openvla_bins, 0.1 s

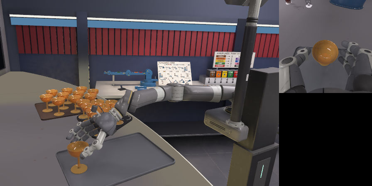R -238 213 898, -72 65 -25, -52 -26 81, 96, tips 0 -60 176, 30 58 178, 0 59 178, -30 58 178. Base. Camera 575, 3 -96 -29

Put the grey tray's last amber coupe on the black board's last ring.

128 128 128 128 128 128 144 128 136 128 128 122 128 128 121 128 128 121 128 128 128 128
